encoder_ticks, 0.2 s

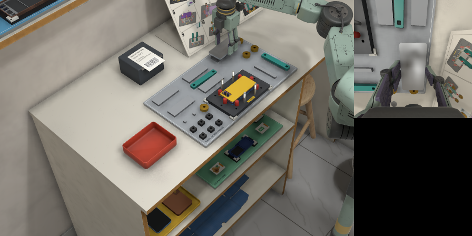R joints 55 102 -84 81 101 -98 -64, 790 -136 911, 0 0 -100, 100 1 0, 57. Torso joints 603. Base. Camera -127 984 2080, 50 -46 -73, -72 -69 -5
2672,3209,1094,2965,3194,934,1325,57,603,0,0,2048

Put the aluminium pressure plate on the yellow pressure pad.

2697,3238,1123,3030,3231,916,1375,49,604,0,0,2048
